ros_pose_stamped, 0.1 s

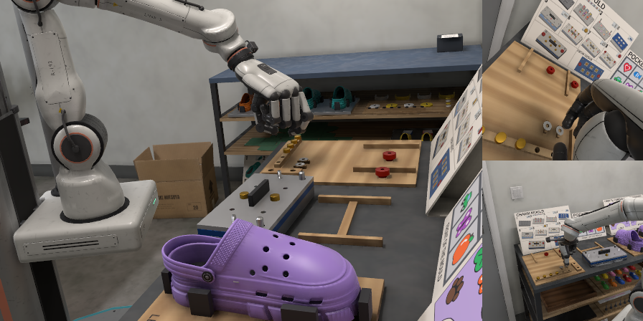R 543 -8 877, 0 -1 -100, 83 -55 1, 13, tips 24 42 154, 24 92 156, 9 61 105, -14 57 94, -31 55 85. Base. Camera 482 -1199 1224, -3 95 -31, 99 0 -11
pose: {position: {x: 0.5428, y: -0.0081, z: 0.8773}, orientation: {x: 0.882, y: 0.472, z: -0.004, w: 0.006}}
gripper: {position: 0.0133}
thumb: {thumb_x: 0.0241, thumb_y: 0.0419, thumb_z: 0.1544}
index: {index_x: 0.0244, index_y: 0.0918, index_z: 0.1563}
middle: {middle_x: 0.0090, middle_y: 0.0613, middle_z: 0.1052}
ring: {ring_x: -0.0138, ring_y: 0.0570, ring_z: 0.0940}
little: {little_x: -0.0306, little_y: 0.0553, little_z: 0.0847}
base: {forward: 0.0000, left: 0.0000, turn_left: 0.000}

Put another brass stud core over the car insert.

pose: {position: {x: 0.5486, y: 0.0303, z: 0.8735}, orientation: {x: 0.828, y: 0.560, z: 0.004, w: -0.004}}
gripper: {position: 0.0132}
thumb: {thumb_x: 0.0242, thumb_y: 0.0412, thumb_z: 0.1539}
index: {index_x: 0.0246, index_y: 0.0917, index_z: 0.1561}
middle: {middle_x: 0.0089, middle_y: 0.0615, middle_z: 0.1047}
ring: {ring_x: -0.0139, ring_y: 0.0570, ring_z: 0.0939}
little: {little_x: -0.0304, little_y: 0.0553, little_z: 0.0848}
base: {forward: 0.0000, left: -0.0002, turn_left: 0.000}
